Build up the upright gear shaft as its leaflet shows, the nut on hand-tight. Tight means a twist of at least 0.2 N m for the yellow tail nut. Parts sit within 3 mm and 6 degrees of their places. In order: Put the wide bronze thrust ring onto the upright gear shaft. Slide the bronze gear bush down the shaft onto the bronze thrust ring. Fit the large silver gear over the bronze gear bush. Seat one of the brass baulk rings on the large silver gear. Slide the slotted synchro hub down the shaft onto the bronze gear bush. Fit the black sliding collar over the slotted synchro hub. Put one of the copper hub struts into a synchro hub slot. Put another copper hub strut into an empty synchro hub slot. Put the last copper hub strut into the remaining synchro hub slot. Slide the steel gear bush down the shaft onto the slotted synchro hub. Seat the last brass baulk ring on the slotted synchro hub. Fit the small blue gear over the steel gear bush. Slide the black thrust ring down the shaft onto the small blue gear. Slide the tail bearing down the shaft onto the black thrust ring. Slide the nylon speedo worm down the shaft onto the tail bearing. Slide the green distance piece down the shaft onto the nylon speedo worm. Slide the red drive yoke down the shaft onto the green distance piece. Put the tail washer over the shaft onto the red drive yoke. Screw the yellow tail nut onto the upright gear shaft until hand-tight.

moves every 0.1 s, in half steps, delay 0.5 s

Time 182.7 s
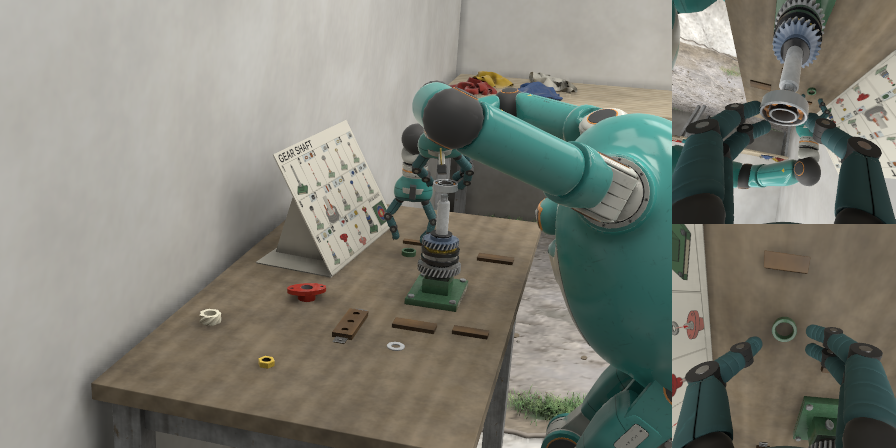C519 R551685762500600500599500488048t500467645i512532647m488532647e610614805 L561633702519581556402512516040t500531645i512468647m488478645e549578595

L498528501
L500524500
L500530500499500502500
L500546500
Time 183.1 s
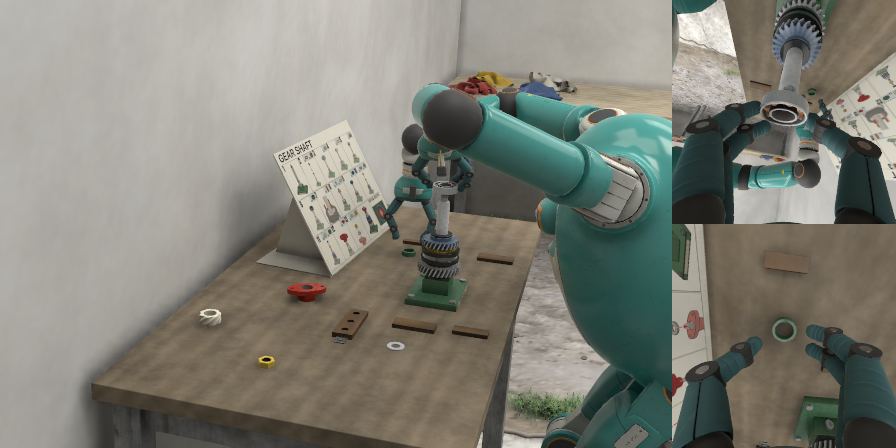C519 R551685762500600500599500488048t500467645i512532647m488532647e610614805 L561634702519581556402512516040t500531645i512468647m488478645e548579595

L500554500500500500500
L500556500
L500550500
L500536500e494508508
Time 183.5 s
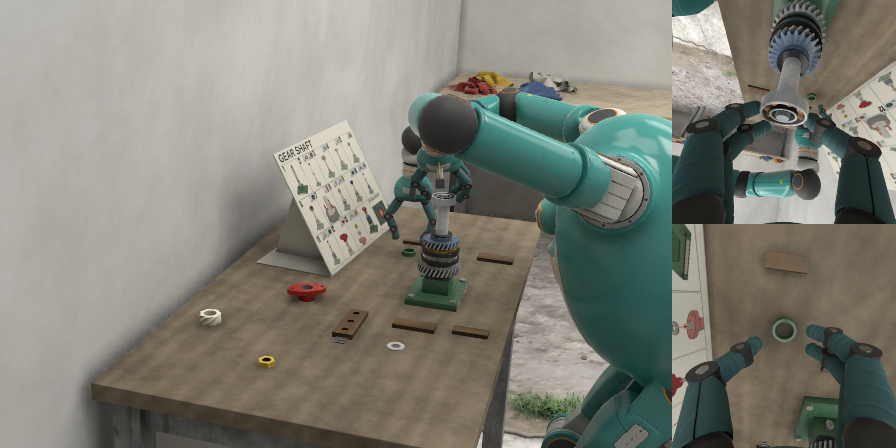C519 R551685762500600500599500488048t500467645i512532647m488532647e610614805 L561640702519581556402512516040t500531645i512468647m488478645e547581596

L501524498t500489498i500516497m500505499
L501522498t500488497i500514497m500504500
hold
hold
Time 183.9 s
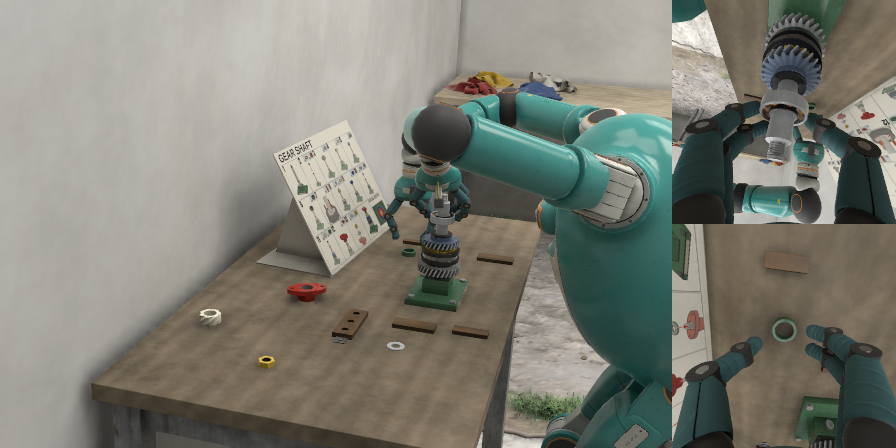C519 R551685762500600500599500488048t500467645i512532647m488532647e610614805 L561651702519581555402512516040t500531645i512468647m488478645e545585597

hold
L499506498501500489500
L498506499504500480500
L499504498506500498500
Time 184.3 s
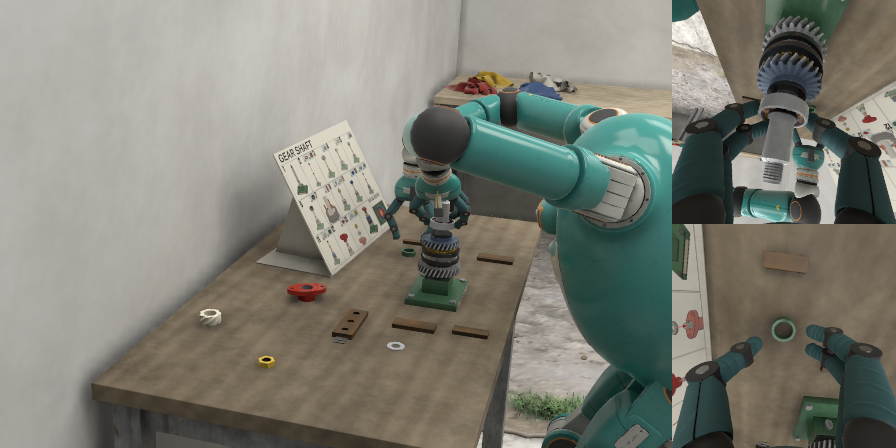C519 R551685762500600500599500488048t500467645i512532647m488532647e610614805 L561655702519581556402511517040t500530645i512468647m488478644e544586598

L501504498503500518500
L501498498499500504500
L499500498497500484500
L499502498498500494500
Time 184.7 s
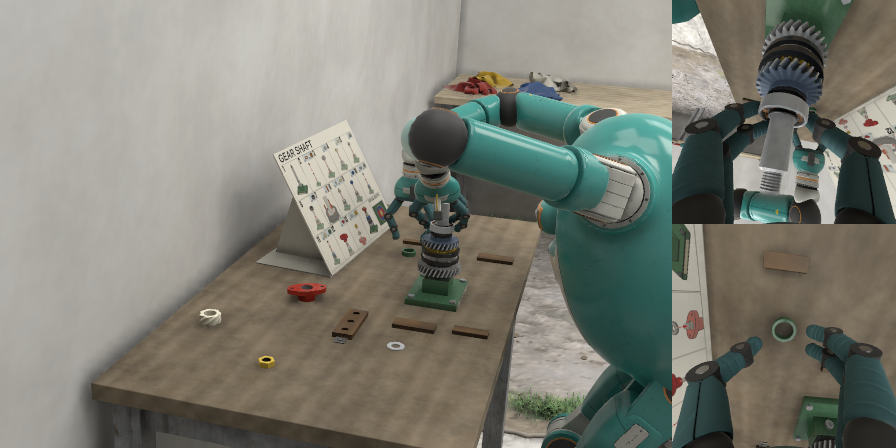C519 R551685762500600500599500488048t500467645i512532647m488532647e610614805 L561656703521580556402514517040t500530645i512468647m488478645e544588598

L501502498502500514500e507476502
L502500499502500506500
L499500498498500488500
L499502498498500494500
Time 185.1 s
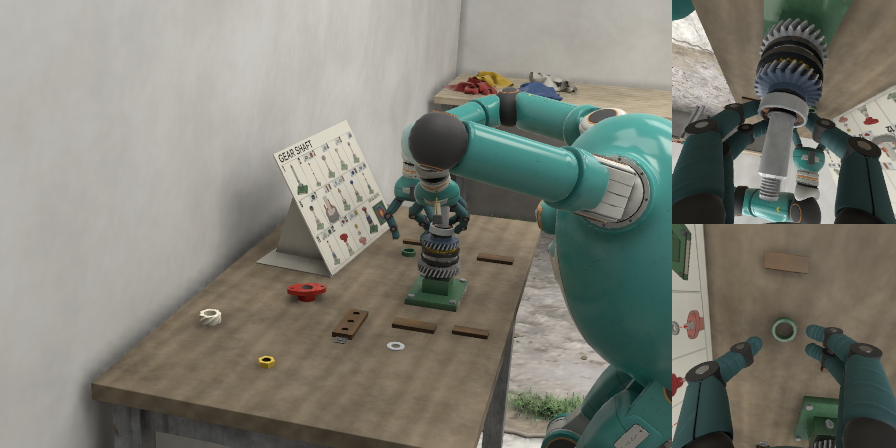C519 R551685762500600500599500488048t500467645i512532647m488532647e610614805 L561657702521579558402513517040t500530645i512468647m488478645e544589597

L502502499500500508500
L502502499500500506500
L499504498499500496500
hold
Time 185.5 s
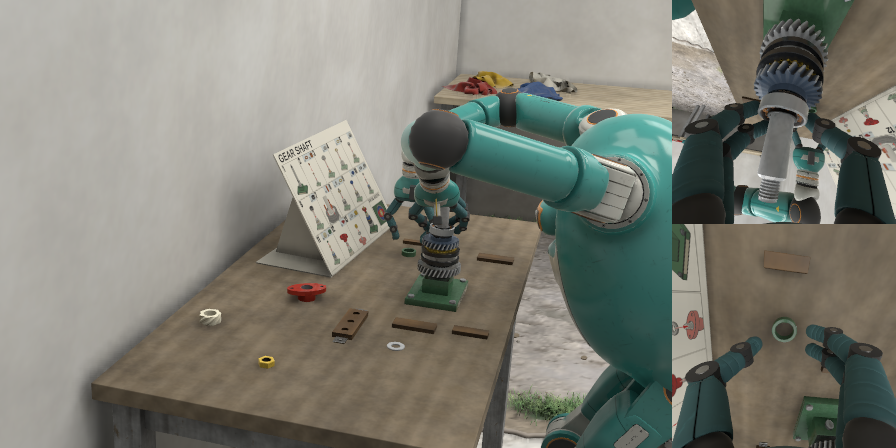C519 R551685762500600500599500488048t500467645i512532647m488532647e610614805 L561657702521578559402513517040t500530645i512468647m488478645e544588597

hold
L502504499499500502500
hold
hold
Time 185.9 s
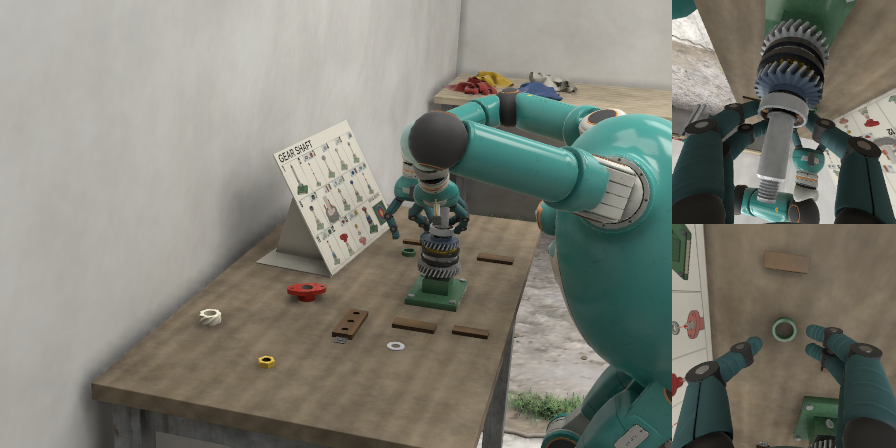C519 R551685762500600500599500488048t500467645i512532647m488532647e610614805 L561657702521578558402513517040t500530645i512468647m488478645e544588597

Lt500491498i500511498
Lt500497500i500504500m500501500
Lt500501500i500499500m500499500
Lt500502500i500498500m500498500
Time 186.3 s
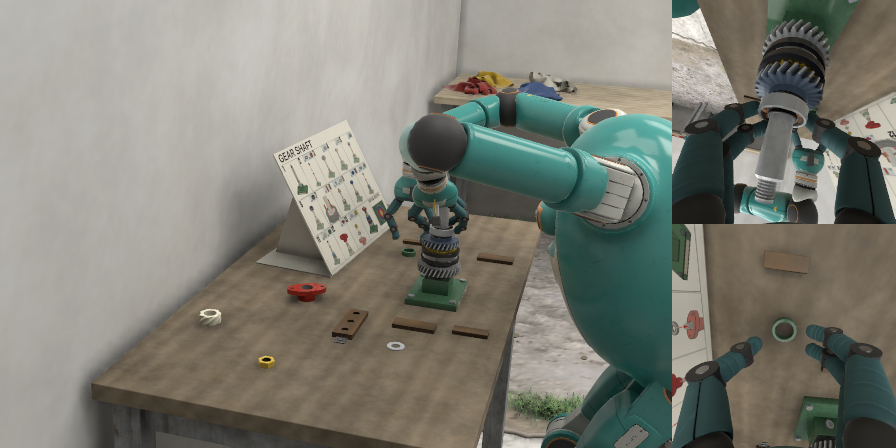C519 R551685762500600500599500488048t500467645i512532647m488532647e610614805 L561657702522578558403515517040t500530645i512468647m488478645e544589597

Lt500503500i500497500m500496501
Lt500504500i500496500m500494501
Lt500508500i500493500m500483502
Lt500506500i500496500m500480502
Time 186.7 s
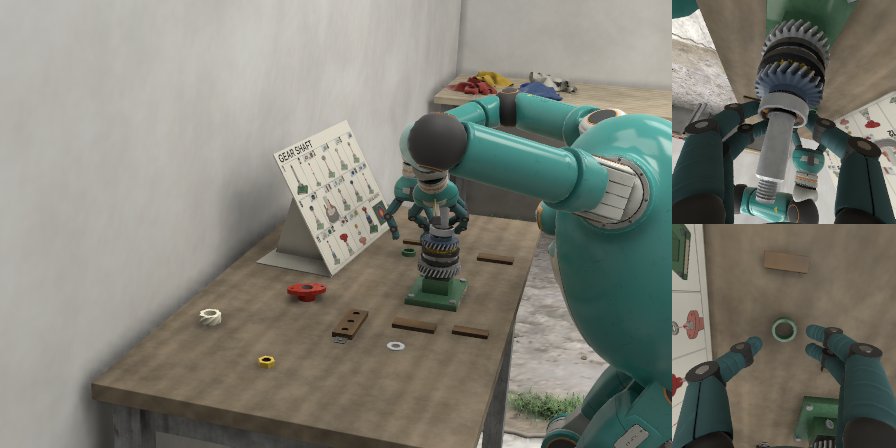C519 R551685762500600500599500488048t500467645i512532647m488532647e610614805 L561657702522578558403515517041t500531645i512467647m488478645e544588597

Li500499499m500480501
Lm500493500
L497498497i500501500m500501500
L492488480
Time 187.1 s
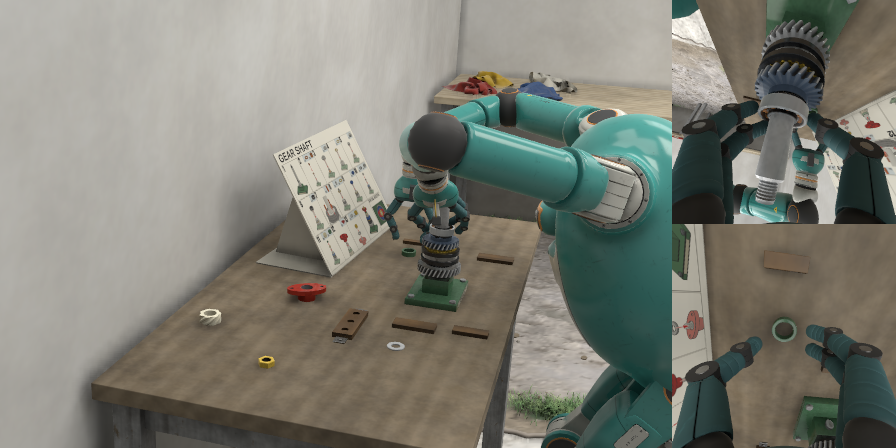C519 R551685762500600500599500488048t500467645i512532647m488532647e610614805 L561657702522578558403515517047t500534645i512464647m488477644e544588597

L483478459t500498500i500502500m500504500
L470476434502494499500t500499500i500501500m500501500
L456482417500486500500t500495500i500504500m500503500
L445498414498476501500t500498500i500502500m500503500e552500417
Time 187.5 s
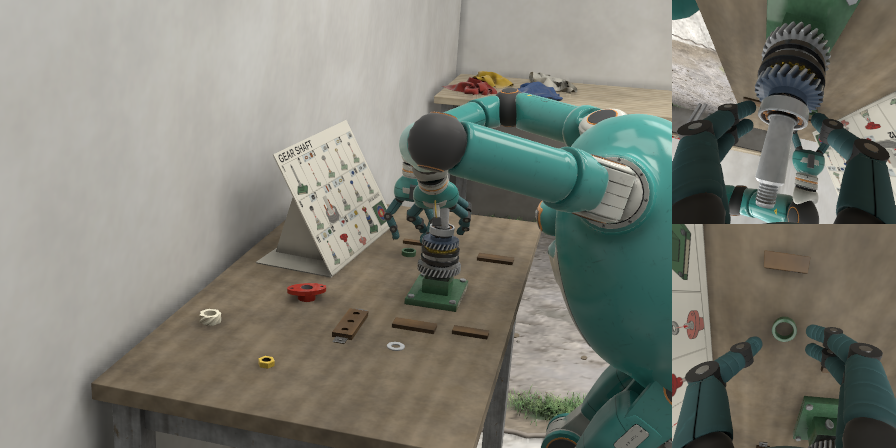C519 R551685762500600500599500488048t500467645i512532647m488532647e610614805 L561658702522578558403515517063t500539645i512462646m488457646e544588597

L437514417500468500500t500496500i500503500m500504500e555502425
L432522420499466498500t500501500i500499500m500502500
L427524426498464499500i500499500
L420524436498462501500i500499500
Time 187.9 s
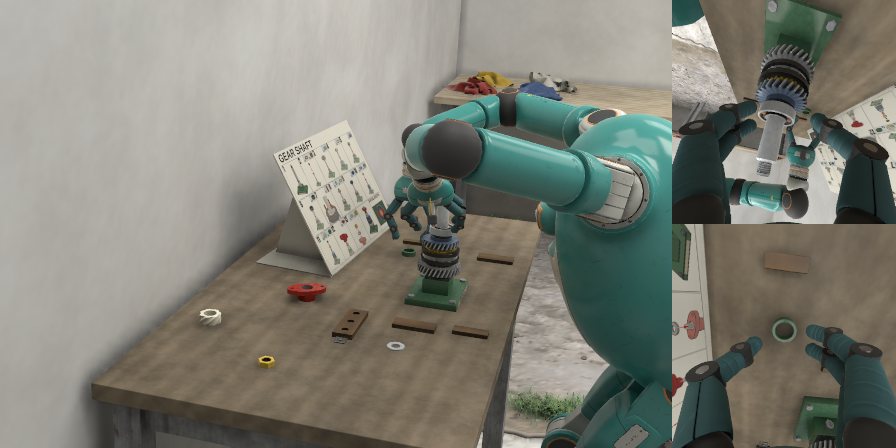C519 R551685762500600500599500488048t500467645i512532647m488532647e610614805 L555654691520578559402515513059t500538645i512463646m488461646e548589587

L411524448498462501500
L405524462498462501500
L400522474498462501500
L397522485498464501500
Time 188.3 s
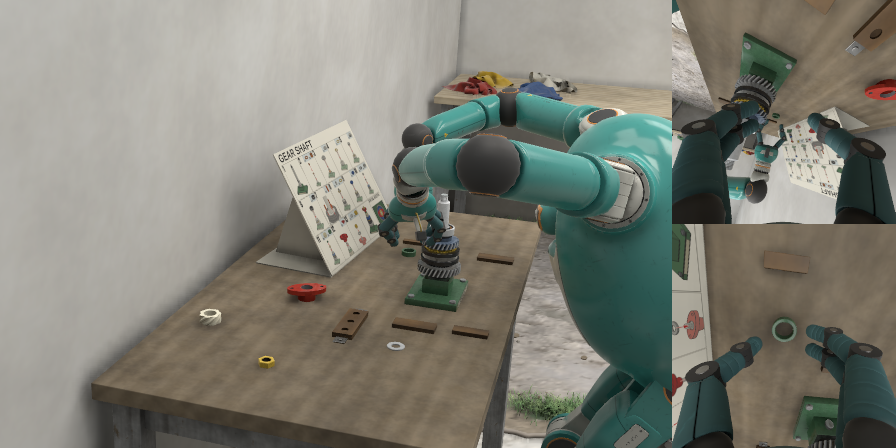C519 R551685762500600500599500488048t500467645i512532647m488532647e611614805 L541656673506578562402515490054t500536645i512465647m488464646e560590570

L395522492498466501500e465502536
L394522494498466501500e463496543
L394520496498464501500e461502545
L396520496498464501500
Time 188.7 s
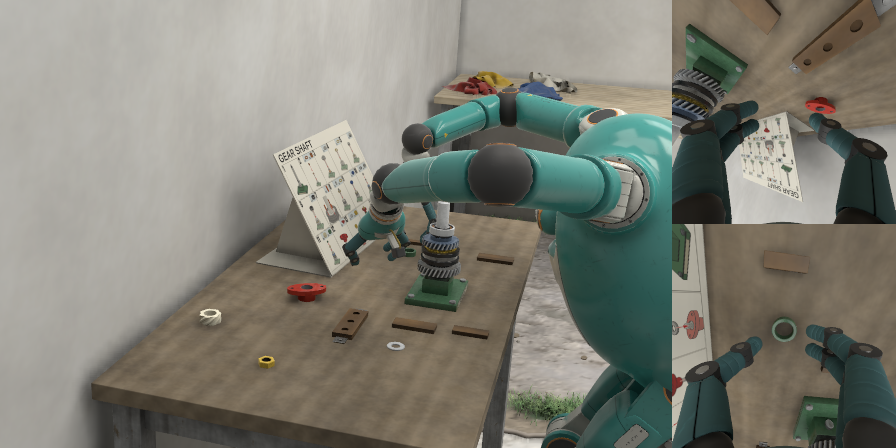C519 R551685762500600500599500488048t500467645i512532647m488532647e611614805 L521662663488579560409515462056t500537645i512464646m488464646e564592565

L394522496498464501500
L394522496498464501500
L394522496498464501500
L396522496498466501500
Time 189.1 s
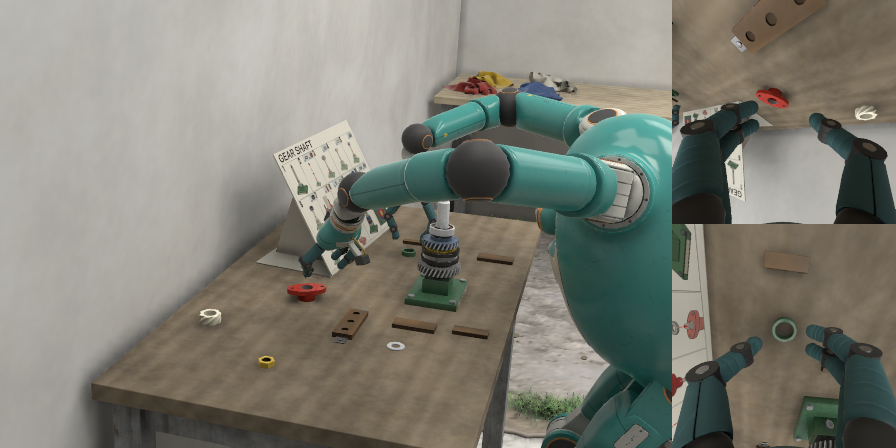C519 R551686762500600500599500488048t500467645i512532647m488532647e610614805 L497666661473580554422515440056t500537645i512464646m488464646e557593572

L396522496498466501500
L399522497498466501500
L408526499498470501500
L439538500501480502500
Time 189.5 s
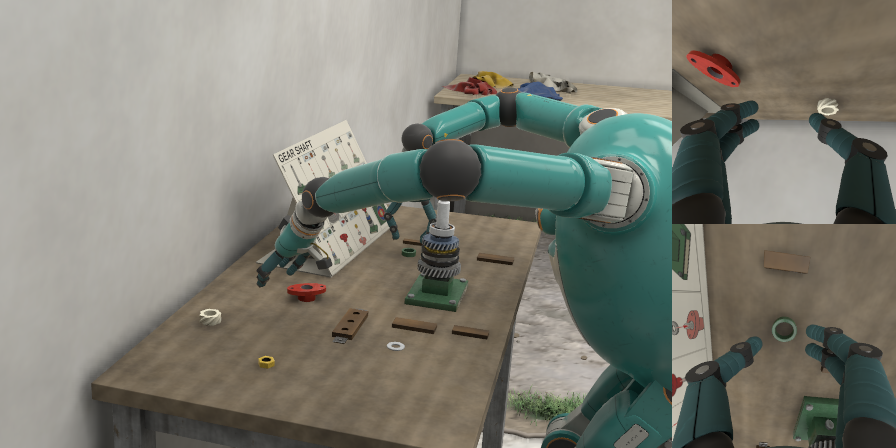C519 R551685762500600500599500488048t500467645i512532647m488532647e610614805 L473671660461580544441515421056t500537645i512464646m488464646e548596583

L473544500501490502500
L491528498
L498510501
hold
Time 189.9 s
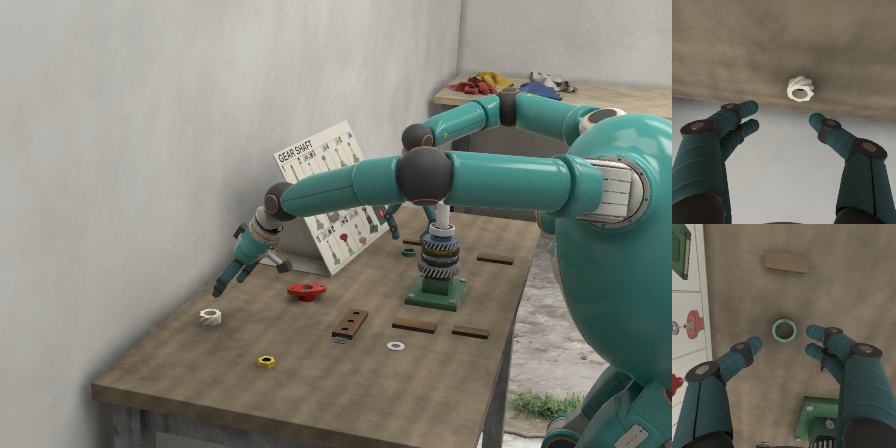C519 R551685762500600500599500488048t500467645i512532647m488532647e610614805 L451676658451581532463514408056t500537645i512464646m488464646e540603599

hold
L500500500
L500502500
L498518499t500496500i500503500m500503500
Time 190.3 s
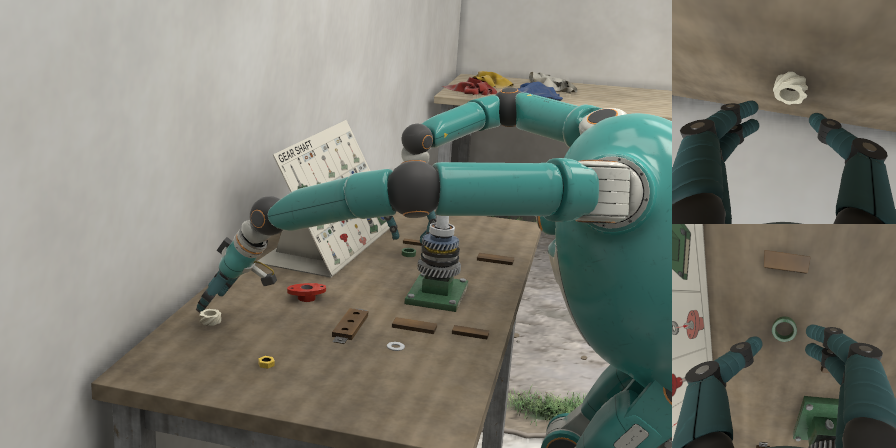C519 R551685762500600500599500488048t500467645i512532647m488532647e610614805 L445683658449581529469514406056t500537645i512464646m488464646e537611607

L498534499t500497500
L500540500t500497500
L500532500t500500501i500501500m500501500
L500520500
hold
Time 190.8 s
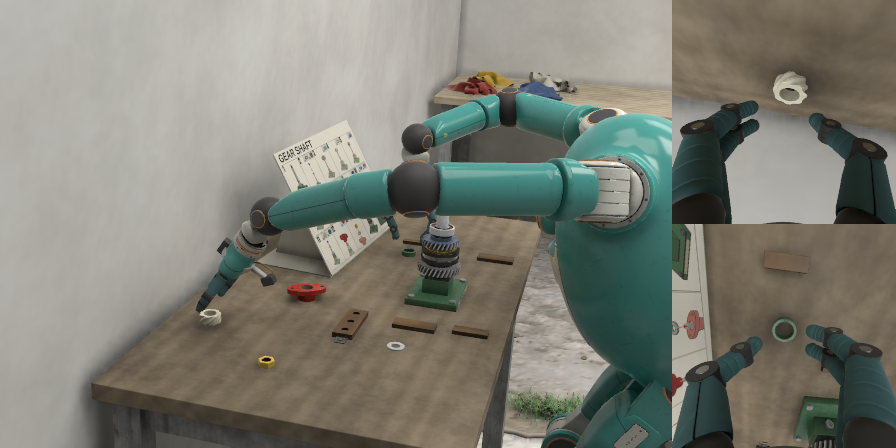C519 R551685762500600500599500488048t500467645i512532647m488532647e610614805 L445683658449581529469514406056t500537645i512464646m488464646e537611607

hold
Lt500495500i500504500m500504500
Lt500492500i500507500m500507500
L500502500t500495499i500503500m500503500
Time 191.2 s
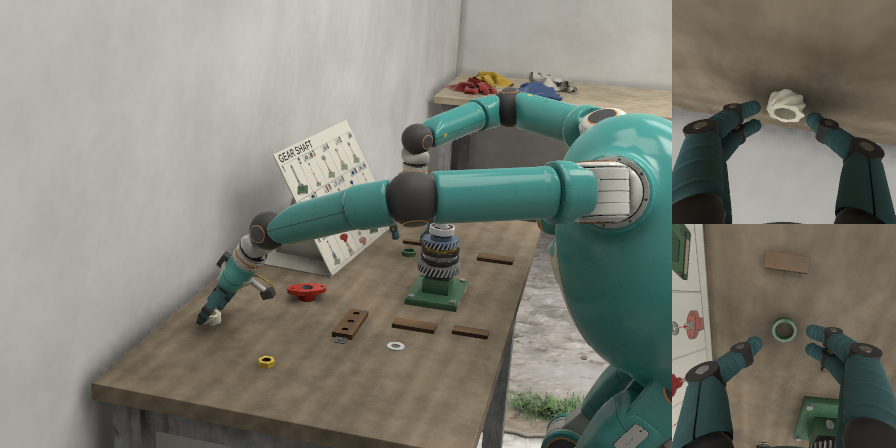C519 R551685762500600500599500488048t500467645i512532647m488532647e610614805 L445691658449581529469514406050t500534645i512467647m488466647e537616609

Lt500492498i500506499m500506499
Lt500488497i500509498m500509498
Lt500489497m500509498
Li500510498m500507499
Lt500492498i500512498m500504500
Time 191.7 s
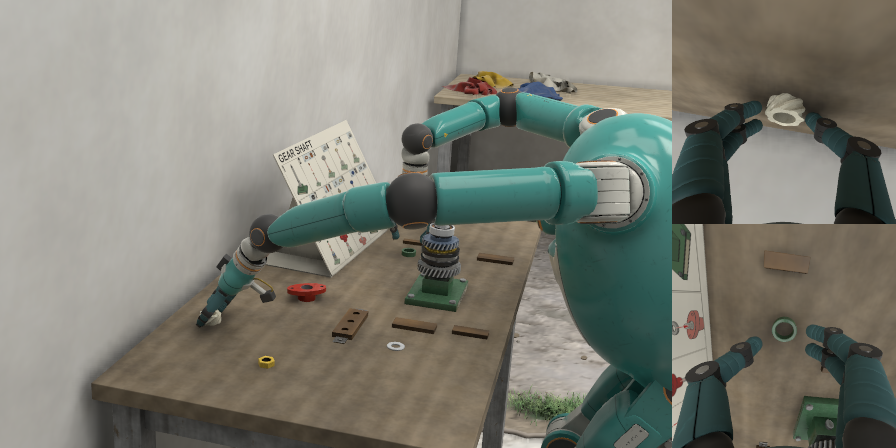C519 R551685762500600500599500488048t500467645i512532647m488532647e610614805 L445692658449581529469514406045t500531646i512469647m488469647e537617609

Lt500491498m500503500
Li500513497
hold
L500496500
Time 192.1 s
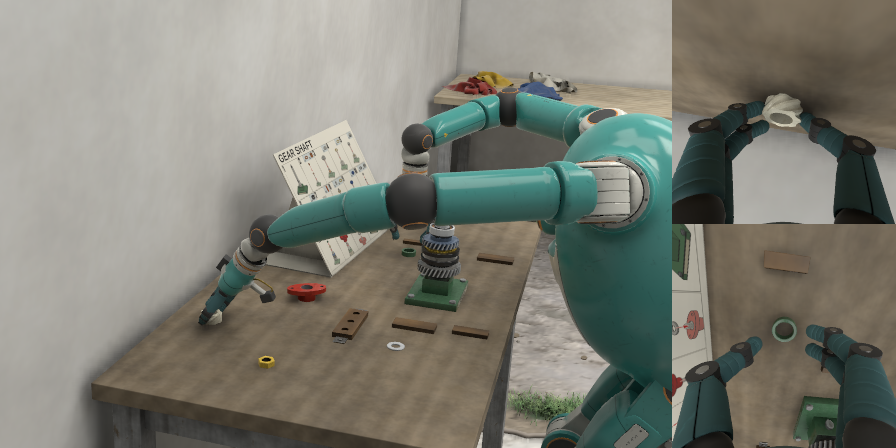C519 R551685762500600500599500488048t500467645i512532647m488532647e610614805 L445692658449581529469514406033t500525645i512471646m488477645e537617609

L502478499
L507458502
L531442512500508500500
L556438521500518500500e514432456
L575442527500526500500e519432452
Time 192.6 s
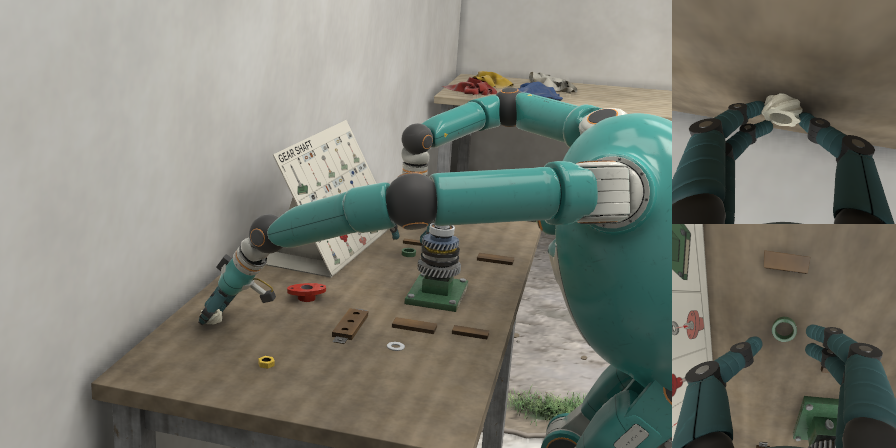C519 R551685762500600500599500488048t500467645i512532647m488532647e610614805 L445692658449581529469514406031t500524645i512472647m488480645e537617609

L587450532500528500500
L591454533499528498500
L591452533499530498500
L590452535501530498500
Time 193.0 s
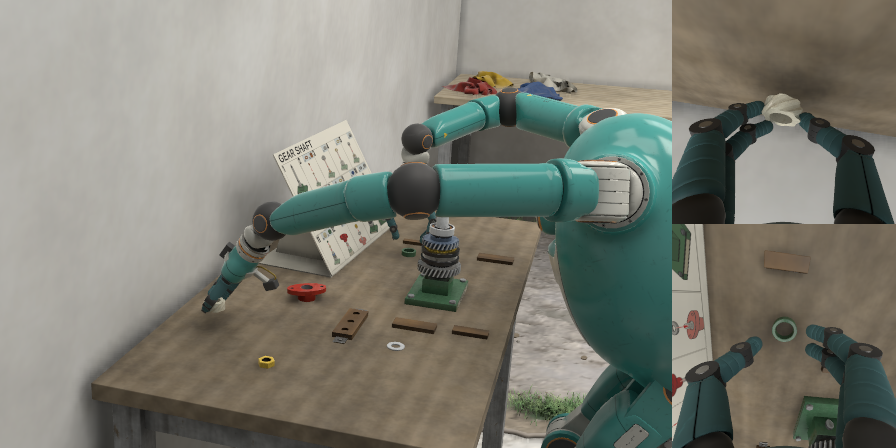C519 R551685762500600500599500488048t500467645i512532647m488532647e610614805 L448684659449581530467514407031t500524645i512472647m488480645e537610605

L592452535501530498500
L590454534500530500500
L590452535500530500500
L590452535499530498500
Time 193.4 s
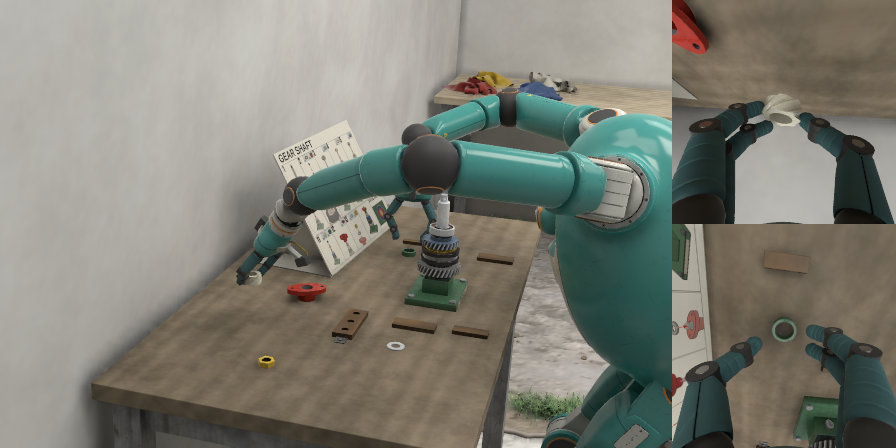C519 R551685762500600500599500488048t500467645i512532647m488532647e610614805 L466672666456581540449514415031t500524645i512472647m488480645e542596595

L590452535499530498500
L590454534499528498500e515476489
L590454534502528499500e513476496
L590454535502530499500
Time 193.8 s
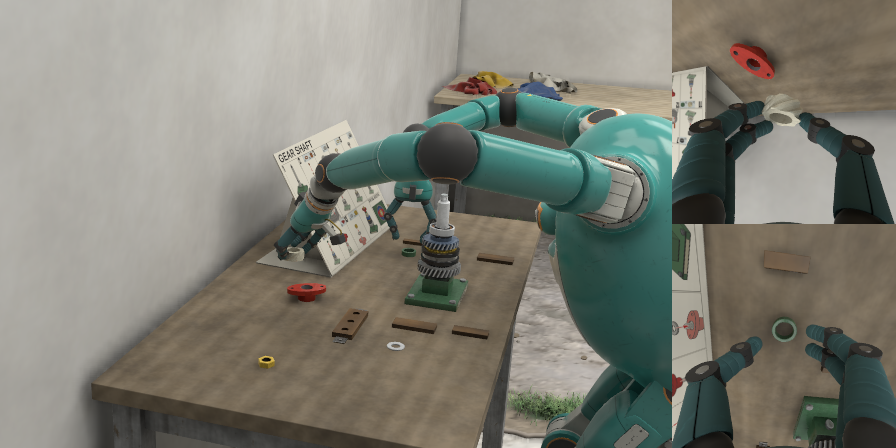C519 R551685762500600500599500488048t500467645i512532647m488532647e610614805 L486661674466581548431514429031t500524645i512472647m488480645e547590587

L590454535499530498500
L590452535499530498500
L588452534500530500500
L590454535500528500500
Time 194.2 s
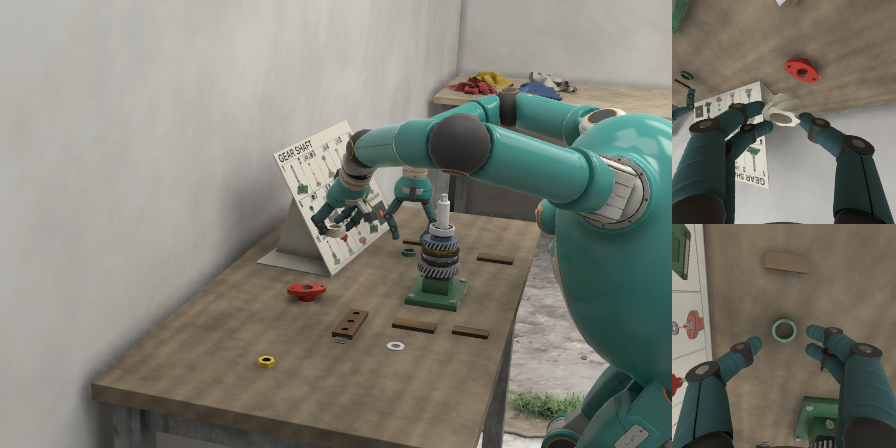C519 R551685762500600500599500488048t500467645i512532647m488532647e611614805 L506651681477581554417514445031t500524645i512472647m488480645e551585584

L590458535499526498500
L595472536499522498500e498474528
L593488537500516500500e497472532
L578500531502510499500e499476530
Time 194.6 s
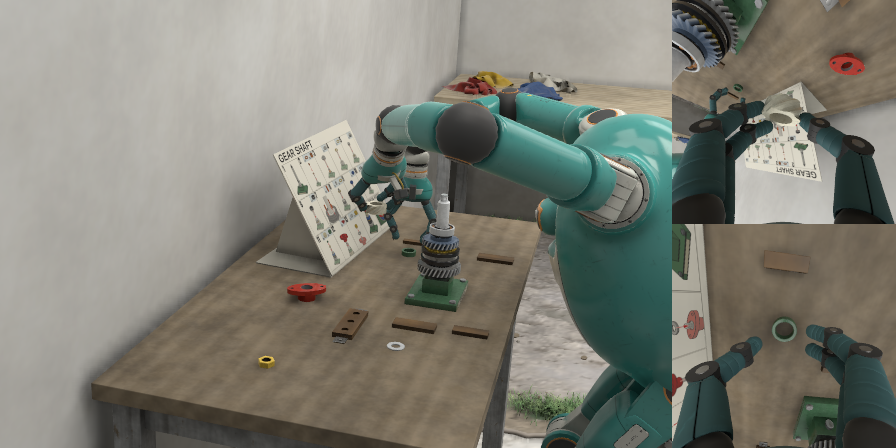C519 R551685762500600500599500488048t500467645i512532647m488532647e610614805 L527640689490581558407514465031t500524645i512472647m488480645e553581584

L557508522e497484526
L531508512
L509502502500500500500
hold
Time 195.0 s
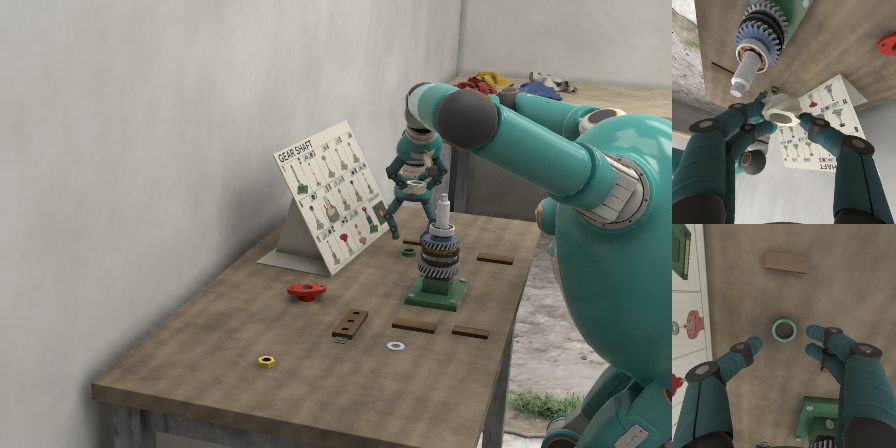C519 R551685762500600500599500488048t500467645i512532647m488532647e610614805 L547632697502581558402514483031t500524645i512472647m488480645e553576588

L498500501
L498502501
L498512501501500498500
L499520498503500497500
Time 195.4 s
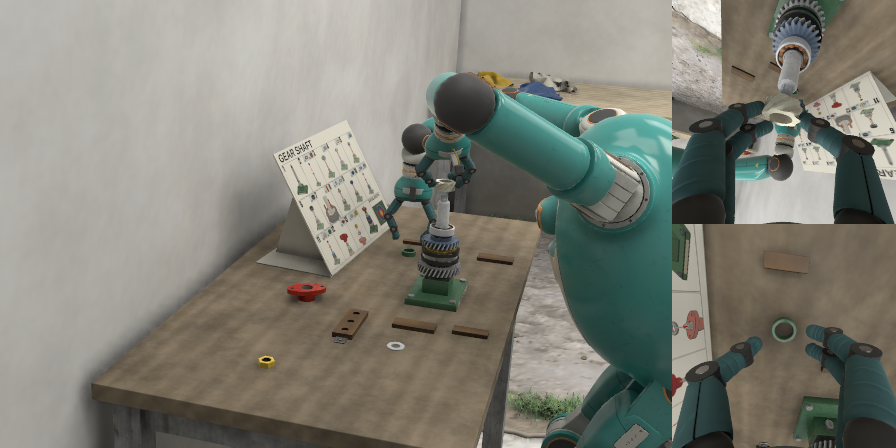C519 R551685762500600500599500488048t500467645i512532647m488532647e610614805 L561633702504581559402514488031t500524645i512472647m488480645e553572594

L499526496505500496500
L498526499505500496500
L498524499
L500522500
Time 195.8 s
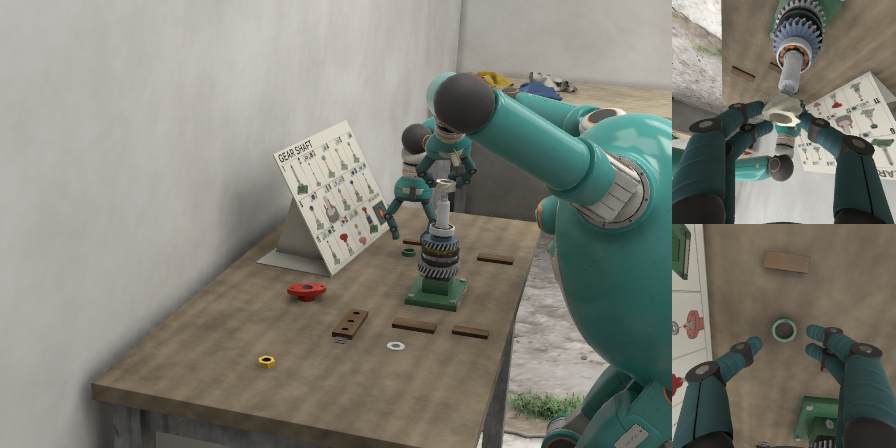C519 R551685762500600500599500488048t500467645i512532647m488532647e610614805 L561633702504581559402514488031t500524645i512472647m488480645e553572594

L502530499
L500542500
L500546500
L500546500
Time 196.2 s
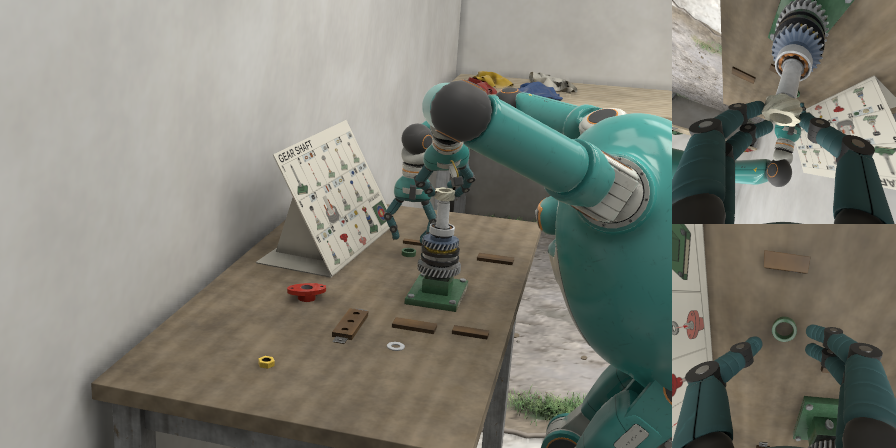C519 R551685762500600500599500488048t500467645i512532647m488532647e610614805 L560638701506579561402517488031t500524645i512472647m488480645e551575593

L500534500e493506511
L500522500
L500510500
hold
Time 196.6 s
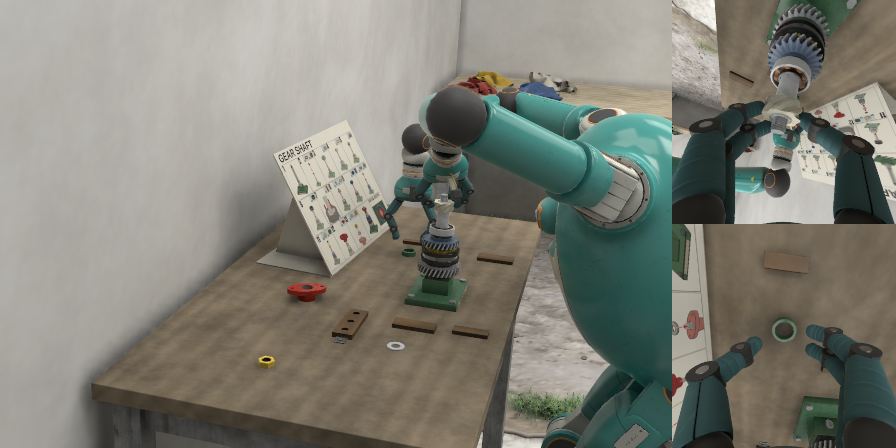C519 R551685762500600500599500488048t500467645i512532647m488532647e610614805 L560645701507579561402517489031t500524645i512472647m488480645e549578594

hold
R498518501t500501500i500498500m500499500 Lt500493499i500511498
R498536501t500501500i500499500 Lt500498500i500504500m500501500
R498542501501500498500t500504499i500497499m500497499 Lt500501500i500499500m500499500
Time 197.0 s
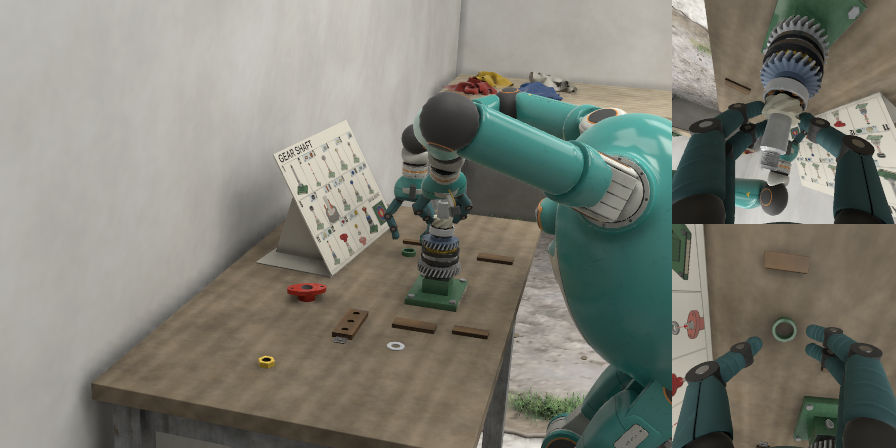C519 R551685762500600500599500488048t500467645i512532647m488532647e611614805 L560652701507579561402517489031t500524645i512471647m488480645e547580596

R499536502t500502500i500498500m500498500 Lt500502500i500498500m500498500
R500520500t500503500i500497500m500497500 Lt500503500i500497500m500496500
R500506500t500499500i500499500m500501500 Lt500504500i500496500m500495501
Rt500500501m500500501 Lt500507500i500495500m500487501
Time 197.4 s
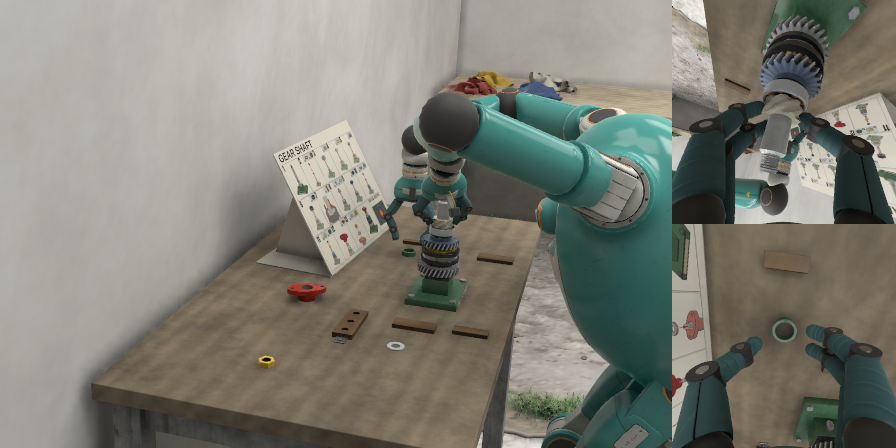C519 R551687762500600500599500488048t500467645i512532647m488532647e610615805 L560653701507579562402517489031t500524645i512471647m488480645e547580596

Rt500504500i500496500m500496500 Li500498499m500485501
Rt500508500i500493500m500492500 Li500500499m500487501
Rt500504499i500497499m500497499 Lt500502500m500496501
Rt500507498i500494499m500494499 Li500501500m500501500
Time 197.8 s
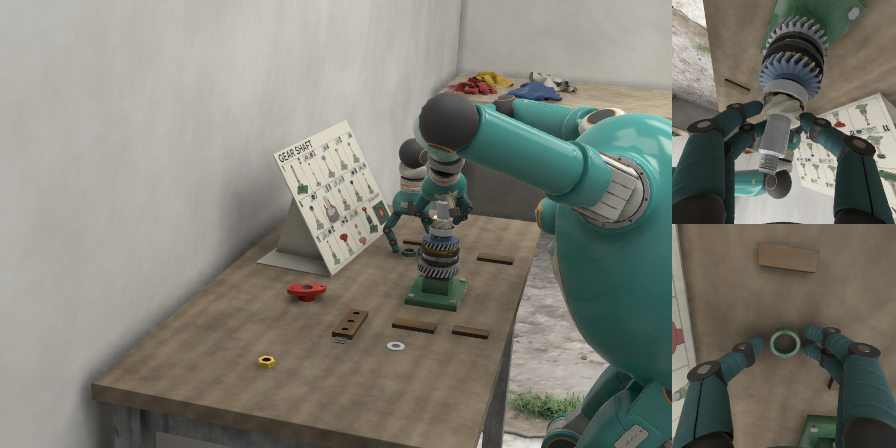C519 R551694762501600501599499488043t500470645i512530647m488530646e609618804 L560653701507579562402517489035t500526645i512469647m488480645e547580596

Rt500508497i500493498m500493498 Lm500503500
Rt500508498i500493499m500493499 Lm500502500
hold
hold
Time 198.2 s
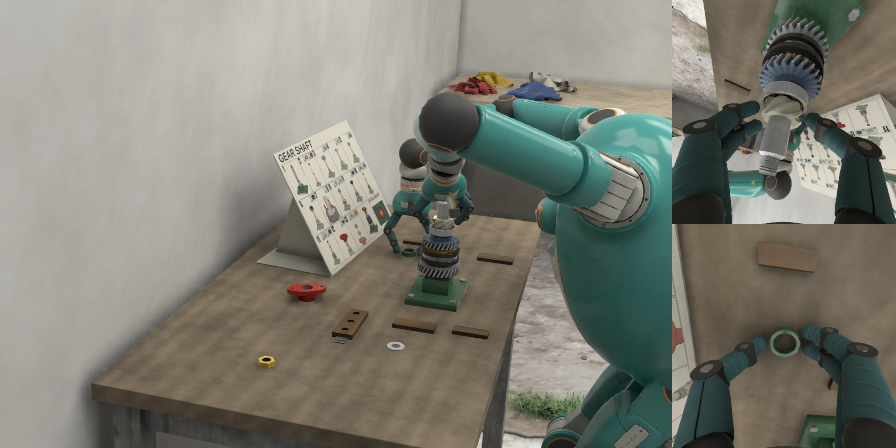C519 R551694762501600501599499488037t500473645i512526647m488528647e609618804 L560653701507579561402517489050t500533645i512466646m488466646e547580596

R500480500i500495499m500494499 L498490480
R501456496t500507499 L493478456
R503432476e498464501 L489470430
R508420458e490458495 L483470409
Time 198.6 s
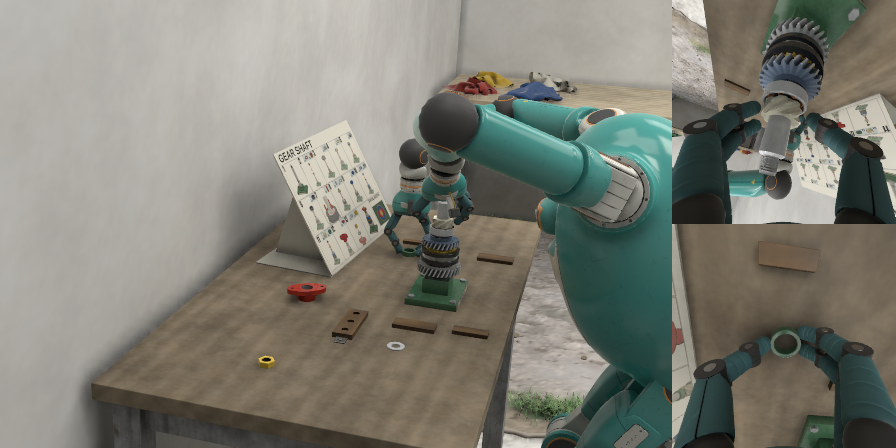C519 R551694762501600501599499488028t500477644i512522646m488523646e609618804 L560653701507579561402517489049t500534645i512467646m488467646e547580596

R512418442t500508498i500494499m500493499 L477476403498498501500
R513420433 L470484402
R513424431498500501500 L466490402498498501500
R513424431 L464492402499498502500
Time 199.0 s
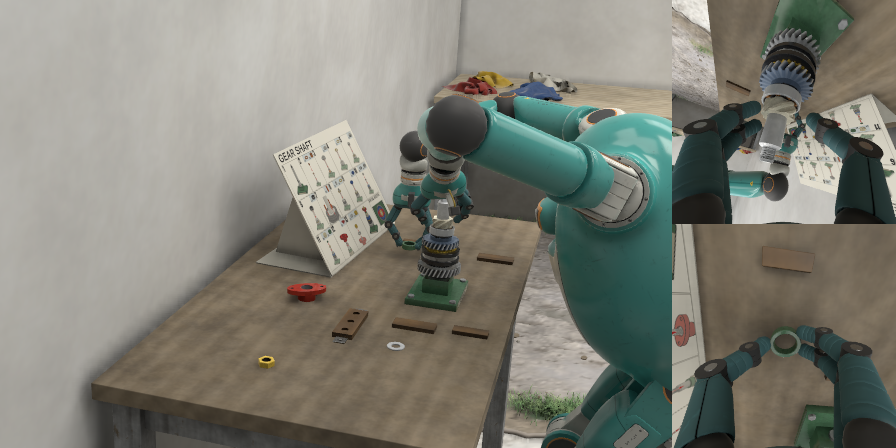C519 R551688761501600501599499488028t500477645i512522646m488523646e609616804 L559650695506579561402517488049t500534645i512467646m488467646e550580590

R512424429 L464492402499498502500
R512424429 L460492408499498502500
R513424431 L439490431497496503500
R512422429e469454459 L418490458
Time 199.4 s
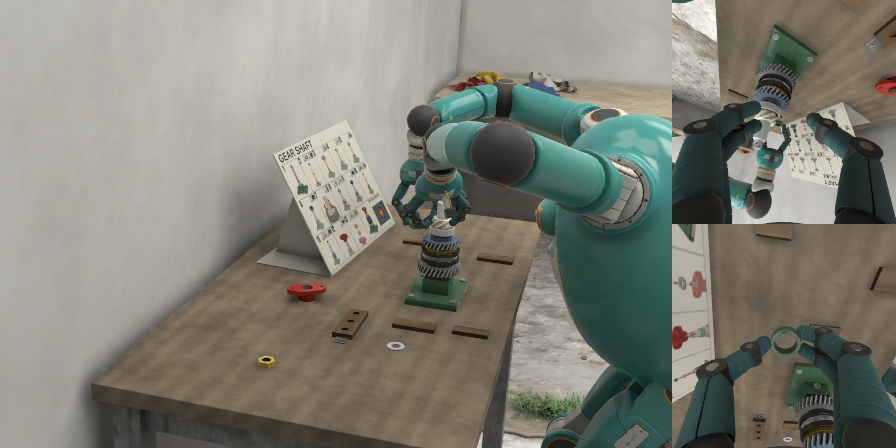C519 R553670748501600501599500488028t500478645i512522646m488523647e606608802 L553645673505579561402516487049t500534645i512467646m488467646e564585568

R513426431 L407496495496498501500
R513428427 L406504522499496502500
R515446418 L436522524499498502500e452490535
R515466412 L468534512
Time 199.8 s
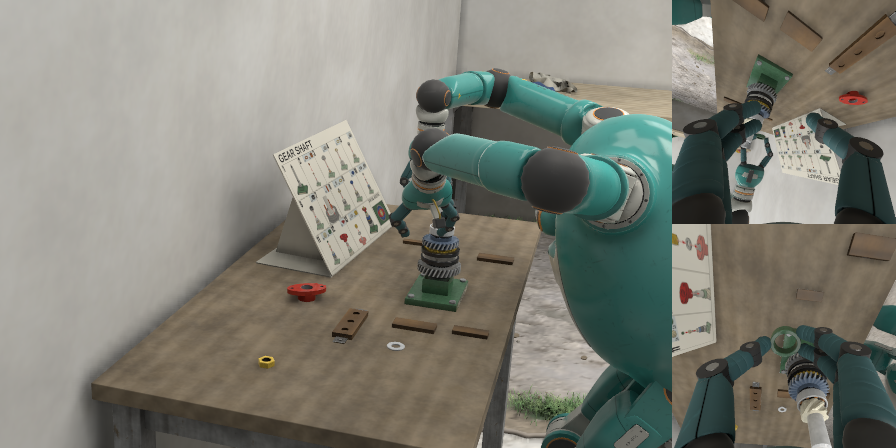C519 R556653733500600501599500488028t500478645i512522647m488523647e599601795 L544643652502580560402514484049t500534645i512467646m488467646e581590554

R514488423 L489524503
R510502445 L498510501
R506506471
L501500502
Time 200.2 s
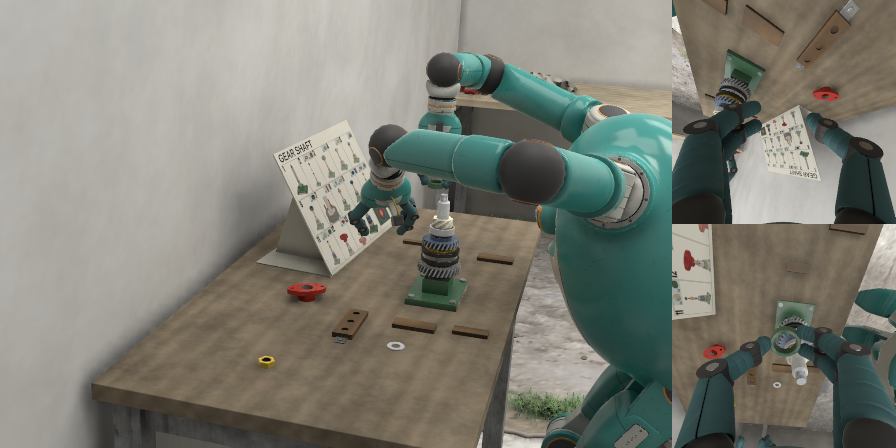C519 R559637717500600501599500488028t500478645i512522647m488523647e591591785 L525643652500581559402513482049t500534645i512467646m488467646e573589558

R500500500498500501500
hold
R499502502
R499512502499500498500
